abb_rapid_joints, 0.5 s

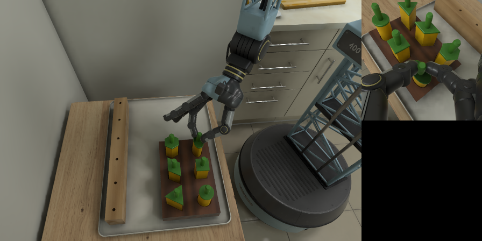R joints 31 45 9 135 -51 -43 81, 632 -64 133, 65 37 -67, 53 -84 5, 8, tips 0 -17 175, 30 103 173, 0 14 177, -30 96 176. Torso joints 572. Camera 844 246 709, -25 -53 -81, -92 40 2
MoveAbsJ [31.0,44.9,8.6,135.3,-51.2,-43.3,81.3], vmax, fine, tool0;
g_MoveTo 8.0;
Set_thumb [0.0,-16.9,174.9];
Set_index [30.3,102.9,173.5];
Set_middle [0.0,14.4,177.3];
Set_ring [-30.3,95.7,176.1];
Set_torso [572.4];

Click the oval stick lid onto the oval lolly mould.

MoveAbsJ [30.7,46.0,8.3,135.0,-50.5,-43.7,80.3], vmax, fine, tool0;
g_MoveTo 0.0;
Set_thumb [0.0,-2.3,168.6];
Set_index [30.3,106.9,171.5];
Set_middle [0.0,-8.3,166.2];
Set_ring [-30.3,94.7,176.1];
